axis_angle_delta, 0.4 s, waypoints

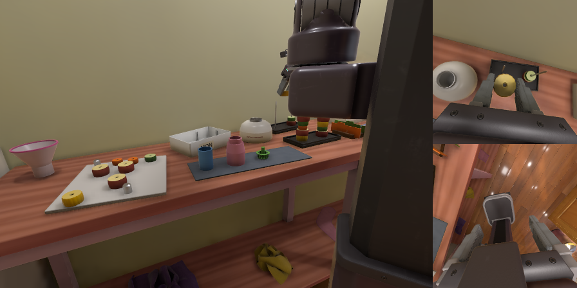R 327 -124 1107, 0 0 -100, 0 -100 0, 94. L 538 360 1055, 31 46 -83, 82 -57 0, 42. Base. Camera -460 147 1141, 82 48 -31, 49 -87 -5

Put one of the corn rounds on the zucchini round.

right position: 0.0 0.0 0.0; rotation: 0.98 -0.19 -0.06 0.1
left position: 9.2 -4.7 -0.7; rotation: -0.05 -0.05 -1.00 6.7; gripper: 3.2
base: 0.0 0.0 0.0
